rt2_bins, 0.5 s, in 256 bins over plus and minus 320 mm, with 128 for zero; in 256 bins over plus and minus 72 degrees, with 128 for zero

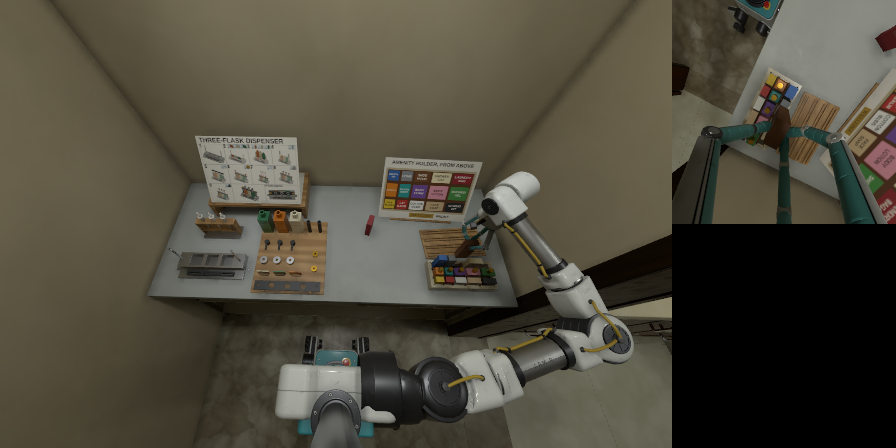R 475 -477 270, -2 -3 -100, 100 -2 -2, 14, tips 0 -27 200, 5 4 200, -6 4 200. Base. Camera 52 -9 1100, 50 2 -87, 3 -100 -1

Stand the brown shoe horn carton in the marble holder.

0 128 124 93 127 128 130 254 128 128 128 128 128 128 128 128 128 128 128 128
